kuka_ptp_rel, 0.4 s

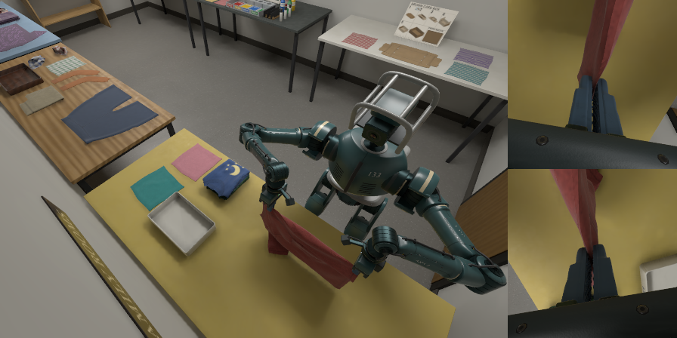R joints 104 48 -81 110 99 -101 -26, 432 -190 268, 13 0 -99, 99 0 13, 5. L joints 101 46 -79 111 97 -102 -24, 431 181 264, 13 0 -99, -99 -1 -13, 4. Torso joints 363. Base. Camera 830 83 1125, -46 -41 -78, -65 76 -2

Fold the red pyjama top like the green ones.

R: PTP_REL {A1 -2.37, A2 3.16, A3 -1.12, A4 7.17, A5 0.58, A6 2.04, A7 3.87}
R: GRIP(6.4)
L: PTP_REL {A1 -2.99, A2 2.92, A3 -0.67, A4 7.23, A5 0.45, A6 1.75, A7 4.22}
L: GRIP(0.7)
